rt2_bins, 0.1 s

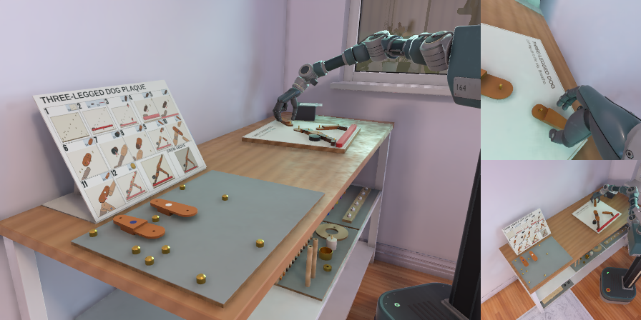R 355 -710 49, 1 1 -100, 100 -1 1, 49, tips 15 15 125, 24 78 126, 6 79 125, -10 40 66, -22 39 59. Base. Camera 981 811 368, -25 -92 -31, -97 26 0

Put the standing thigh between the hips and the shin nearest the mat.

0 132 138 139 128 128 132 127 128 128 128 128 128 128 128 128 128 128 128 128 128 128 128 128 128 128
